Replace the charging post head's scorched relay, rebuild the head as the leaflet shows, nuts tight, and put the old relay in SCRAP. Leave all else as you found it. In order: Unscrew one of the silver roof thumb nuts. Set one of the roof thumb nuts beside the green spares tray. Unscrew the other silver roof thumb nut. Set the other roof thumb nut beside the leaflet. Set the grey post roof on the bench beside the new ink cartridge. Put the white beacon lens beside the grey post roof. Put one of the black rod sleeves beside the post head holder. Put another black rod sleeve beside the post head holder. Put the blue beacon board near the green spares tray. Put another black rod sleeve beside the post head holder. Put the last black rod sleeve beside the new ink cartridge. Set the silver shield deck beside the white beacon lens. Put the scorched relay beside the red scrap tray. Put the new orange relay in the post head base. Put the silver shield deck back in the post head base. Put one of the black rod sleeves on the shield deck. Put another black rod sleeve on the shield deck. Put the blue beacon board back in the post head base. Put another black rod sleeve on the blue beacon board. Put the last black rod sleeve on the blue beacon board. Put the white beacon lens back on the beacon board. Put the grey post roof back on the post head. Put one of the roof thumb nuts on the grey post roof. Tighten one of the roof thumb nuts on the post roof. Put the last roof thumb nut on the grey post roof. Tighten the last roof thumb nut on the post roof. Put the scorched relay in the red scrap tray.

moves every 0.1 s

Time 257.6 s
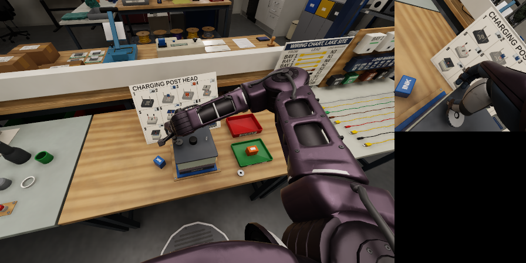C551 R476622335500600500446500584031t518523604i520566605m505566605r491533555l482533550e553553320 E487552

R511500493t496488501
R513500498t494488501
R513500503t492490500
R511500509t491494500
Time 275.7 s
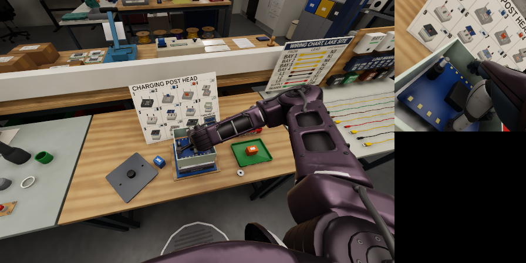C551 R496633335500600501472499596081t512473592i518610590m504608592r490611588l474604571e564561317 E487552

R499468499t501491493m500509494r499502498
R499464499t501490492m500509494e505475500
R500463499t502489491m500510494
R499464498t502488490m499510494
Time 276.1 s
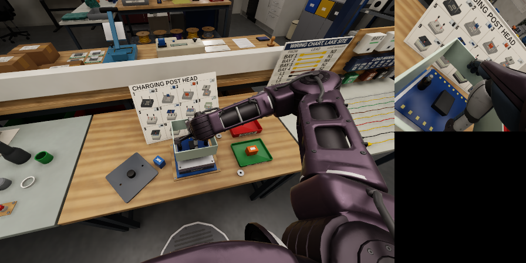C551 R495621336500600501472499596081t512474592i518610590m504609592r490611587l474605571e566552316 E487552

R499477498t503487489
Rt502487488
Rt502486487m499510493
Rt502485486m499511493
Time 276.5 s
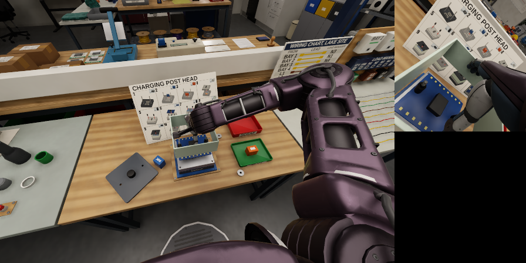C551 R496614335500600500472500596081t512473592i518610590m504609592r489611588l474605571e567549316 E487552

R498497499t502485485m499511492
R498489499500499500500t502484485r499503498
R494481498500497500500t502484484m498512491e498483499
R479480492500494500500t502484483e482474503
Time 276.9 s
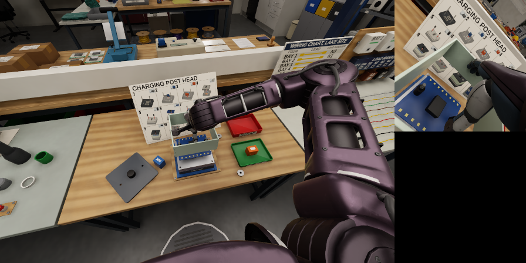C551 R494610335500600500470500595081t512472592i518610590m504608593r489610588l474605571e567545316 E487552

R462485486500491499500t503483483e466478508
R451496483500489499500t503483482m499513490r500504497e457491510
R447505482500488499500t504483482m499514490e455502510
R448512481500488500500t504482481m499515489r500505497e454510508
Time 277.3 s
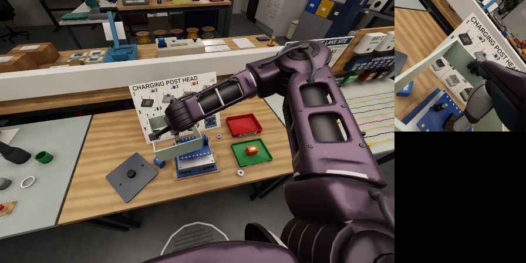C551 R476607329501600500455500590081t512472591i518610590m504608593r489610588l474605571e549540320 E487552

R449515481500488500500t504482480e455513505
R449519481500488500500
R450521482501488500500t503482479m498516488r500506496
R451523483501488501500
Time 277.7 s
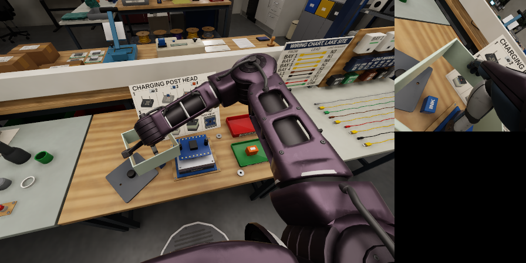C551 R457614322502600500442501582081t511472591i518610590m504608593r490610589l474605571e529548320 E487552

R452526483500487501500t504482479m498517487r499506495
R454529483500487500500t505482479
R457531484501488500500t505481478m498517486e469538488
R461536486501488501500e476551485
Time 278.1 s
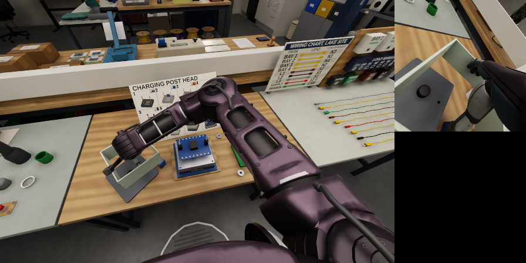C551 R435628315502600501426501568081t508472590i518610590m504608593r489610588l474605571e513560316 E487552

R468541489500489501500m498518486r500506495e483557482
R482545493500492501500m498518485r500507495e493556481
R494543497501496501500t506481477e502553481
R501534499m497519484r500507494e505542483
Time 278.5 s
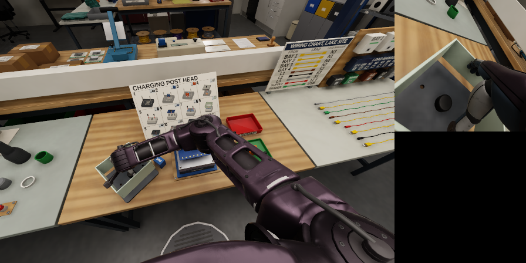C551 R426646311502600500419501558081t507472590i518610590m504609592r489610588l474605571e509583308 E487552

R502523500t506480477e504528487
R502512500e503515493
Rt507480477
Rm498519484
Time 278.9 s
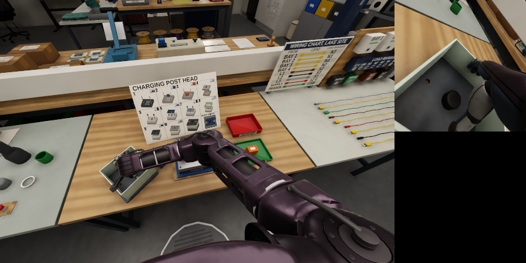C551 R426652312501600501419500558081t506472590i518610590m503609592r489611587l474605571e510591305 E487552

Rt506479476
Rt506479475
Rm498519483
R501501500r501506495
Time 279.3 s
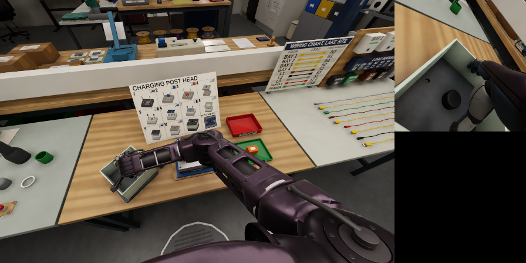C551 R426652312501600502419500558081t504473590i518610590m503610591r489612587l474605571e510591305 E487552

R501501500t507478475
R501501500
Rr501505496
Rt509477474r501505497
